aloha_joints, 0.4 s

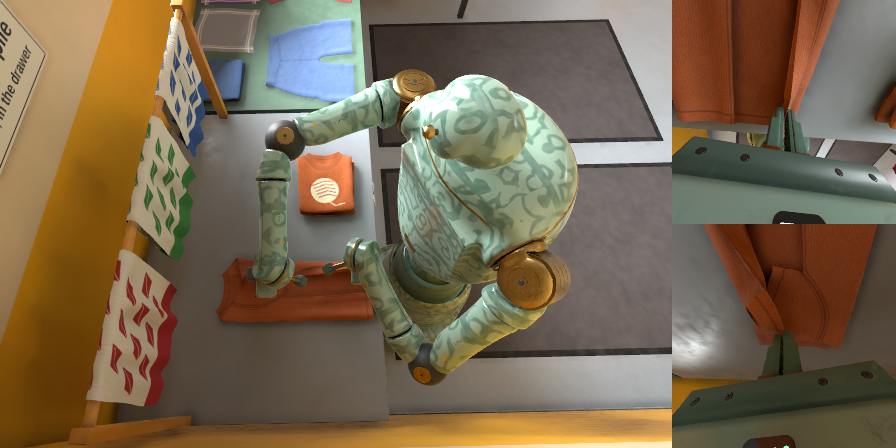R joints 99 7 -114 76 -132 94 -115, 575 -92 885, 25 -28 -93, 37 91 -18, 2. L joints 47 15 -70 119 96 -129 111, 311 -24 844, -6 -16 -99, -37 -92 17, 4. Torso joints 312. Base. Camera 494 265 1896, -16 -38 -91, -92 40 -1
[0.817, 0.261, -1.221, 2.072, 1.674, -2.257, 1.939, 0.04, 1.735, 0.118, -1.987, 1.320, -2.297, 1.646, -2.009, 0.02, 0.312, 0.000, 0.000, 0.000]

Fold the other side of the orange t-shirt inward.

[0.757, 0.308, -1.159, 2.079, 1.631, -2.195, 1.821, 0.01, 1.661, -0.045, -2.020, 1.070, -2.276, 1.647, -2.085, 0.01, 0.312, 0.000, 0.000, 0.000]
